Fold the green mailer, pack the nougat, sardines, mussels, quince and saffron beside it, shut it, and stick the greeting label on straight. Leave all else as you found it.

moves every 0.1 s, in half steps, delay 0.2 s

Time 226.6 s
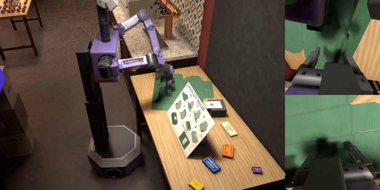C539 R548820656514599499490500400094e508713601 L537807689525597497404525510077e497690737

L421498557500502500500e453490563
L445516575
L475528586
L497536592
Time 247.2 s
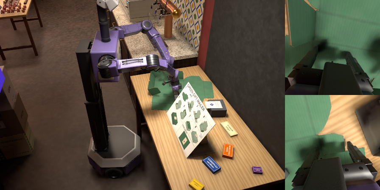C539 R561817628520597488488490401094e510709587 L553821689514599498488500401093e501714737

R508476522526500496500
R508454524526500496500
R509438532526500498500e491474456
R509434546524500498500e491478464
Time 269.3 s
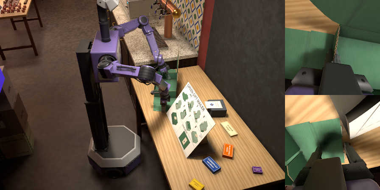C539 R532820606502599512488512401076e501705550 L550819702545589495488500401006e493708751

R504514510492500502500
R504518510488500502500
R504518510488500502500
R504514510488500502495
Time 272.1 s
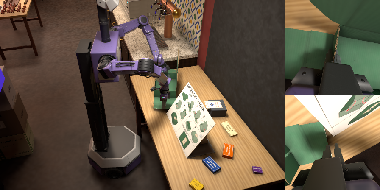C539 R530810594499599490488490401000e499695552 L550819702545589494488500401006e493709751

hold
hold
hold
R506536500512500498500
R508564502524498498500e495556462
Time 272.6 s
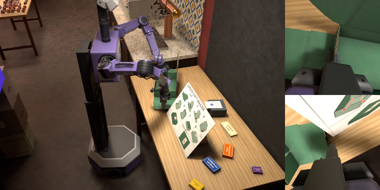C539 R530811594499600491487491401000e499695551 L550819702545589495488500401006e493709751

R508562510526498498500
R508530520518500498500
R506492528510500498500
R506466530506500498500
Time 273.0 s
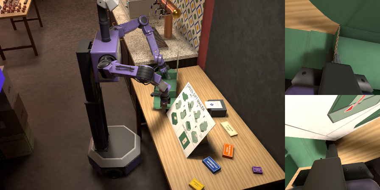C539 R531819595500600503488503401000e499702547 L550819702545589494488500401006e493708751

R507448538506500500500
R509442552506500500500
R511438570506500500500e502472516
R513438584506502498500e508476526
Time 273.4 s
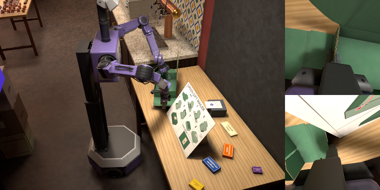C539 R532813599501600507488507401000e498700546 L550819702545589494488500401006e493709751

R513448578506502498500e510480528
R511458566508502498520
R509466552510500498500
R509470548516500498540
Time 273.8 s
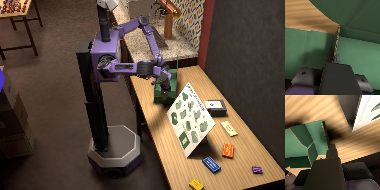C539 R533802612502599510488510401000e499696550 L550819702545589495488500401006e493709751

R509476548522500498530
R511486554530500496537
R511504560534500497500e500540478
R511516568536500497507e506552486
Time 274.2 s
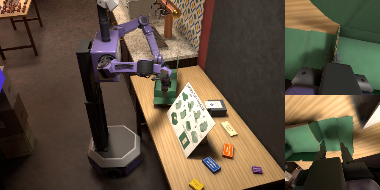C539 R534797621503598520488520403064e499694551 L550819702545589495488500401006e493709751

R511526572532500497500e514554502
R511530574522500496496e522542524
R511528566502500498500
R509524554484500502485
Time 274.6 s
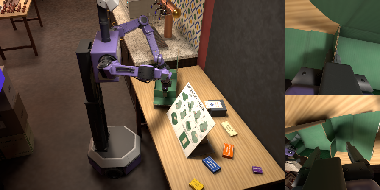C539 R536800633505592539489540409086e500702549 L550820702545589494488500401006e493709751

R507518538468500505500
R506514526460500505487
R506512512456500499500
R510514502456502491490
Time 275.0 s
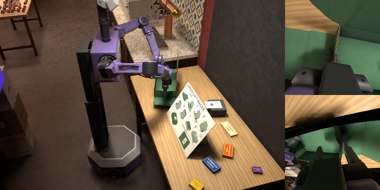C539 R537804642503595530488530405057e505703562 L550820702545589494488500401006e493709751

R516522494462502479500e503472592
R522528492468502469496e497474588
R524534492477502462500e493478586
R526534494485502456500
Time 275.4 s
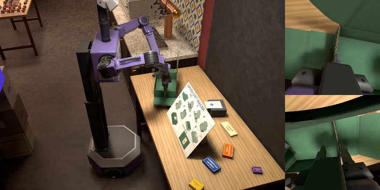C539 R538806642510599505488506401042e508697580 L550820702545589494488500401006e493709751

R526536494489502454500
R526532492493500456497
R516524490496500470500
R508514484500500484485
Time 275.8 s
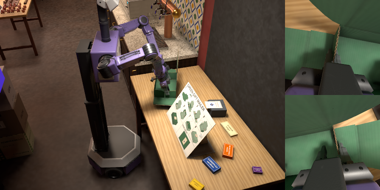C539 R543812641536593495488499401039e506694595 L550820702545589494488500401006e493709751

R502510482500500496500
R502508482
R502506488
hold
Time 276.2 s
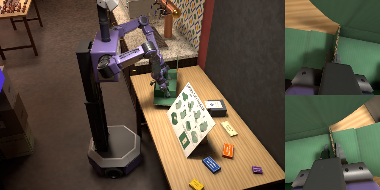C539 R544815638545589494488500401024e504694602 L550820702545589494488500401006e493709751

hold
R502502500500500500488
hold
hold
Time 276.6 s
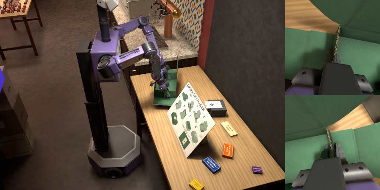C539 R544815637545589494488500401024e505694601 L550820702545589494488500401006e493709751

hold
R502502502500500500497
hold
hold
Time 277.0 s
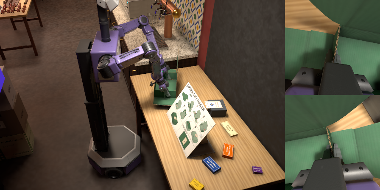C539 R544815637545589494488500401008e505694601 L550820702545589494488500401006e493709751

hold
R502502500500500502521
hold
hold
R504502500500500500500
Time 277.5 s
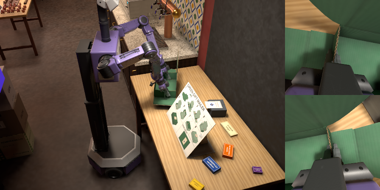C539 R544815637545589494488500401023e505694601 L550820702545589494488500401006e493709751

R504494500e500496494
R504458500e492468484
R502418496500500502494e480434470
R492402476500500510500e475418446
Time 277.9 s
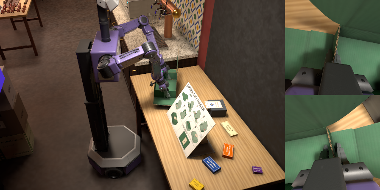C539 R544815637545589494488500401030e505694601 L550820702545589494488500401006e493709751

R483416448500500522491e477428418
R473452418497502534500e488458394
R470484400497502542493e496490380
R464506389497502548500e498514376
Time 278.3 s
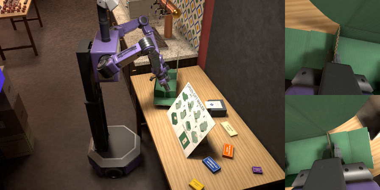C539 R542800633541591494488499401015e501682592 L550820702545589494488500401006e493709751

R462514385497502548495e496526378
R462522383497502544500e492534388
R468534383497502536500e492540404
R476560398498502524500e497548430
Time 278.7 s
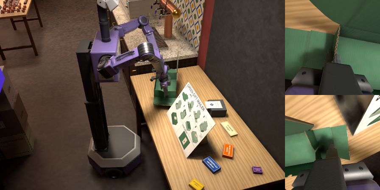C539 R536798615516598493488495401000e500681571 L550820702545589494488500401006e493709751

R485578420
R493564452
R498534478
hold
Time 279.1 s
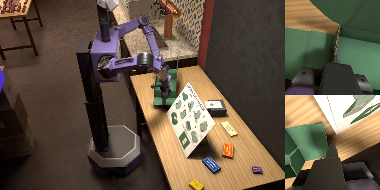C539 R531807597500600492488492401000e499689557 L550820702545589494488500401006e493709751

hold
hold
R504532510512500500500
R504558520524500498500
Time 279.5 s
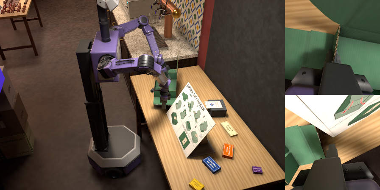C539 R531811594500600491488491401000e500691556 L550820702545589494488500401006e493709751

R504558528526500498500
R505528532518500498500e504532488
R505492540510500498500e502506500
R507470546506500498500e500490506
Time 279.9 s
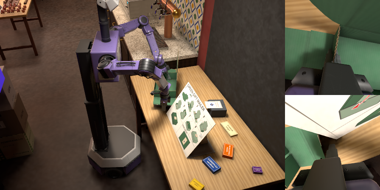C539 R531818596500600501488501401000e501697554 L550820702545589494488500401006e493709751

R509460556506500498500e502482516
R511462560506500500500e504484518
R511468564510500500500e504490516
R511472562514500498500e502498506
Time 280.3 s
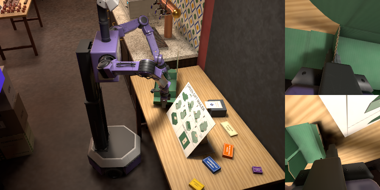C539 R532815604501600507488507401000e501697554 L550820702545589494488500401006e493709751

R511470556522500496500
R509464550528500496500
R509462550534500497500
R509466552532500497500
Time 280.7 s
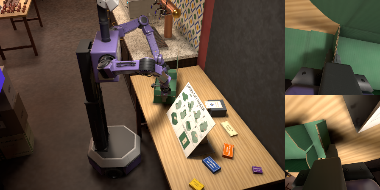C539 R533809615502599515488515402000e501695556 L550820702545589494488500401006e493709751

R507478538522500498500
R506490522
R504500508504502500500
hold
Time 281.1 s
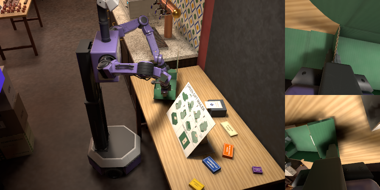C539 R534803623504595532489532406000e499697550 L550820702545589494488500401006e493709751

hold
Re498508492
Re496524482
Re492540470
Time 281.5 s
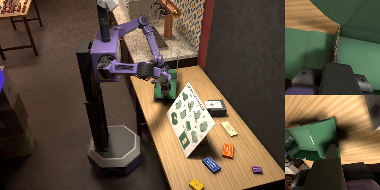C539 R534802624505594534488534407000e499697550 L550820702545589494488500401006e493709751

Re491550466
Re490550470
hold
hold
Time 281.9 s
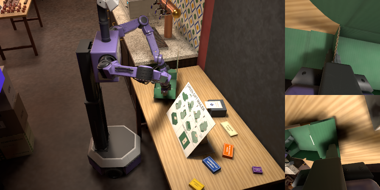C539 R534802624505594534488534407000e498703545 L550820702545589494488500401006e493709751

hold
R502504500508500500500
R502506496514500498523
R502510494518500498500
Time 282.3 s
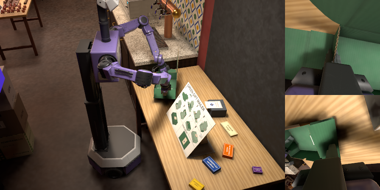C539 R534802623505594534488534407000e497707543 L550820702545589494488500401006e493709751

R502514496520500498540
R504522506524500496525
R506526518528500496524
R507520534e498540500
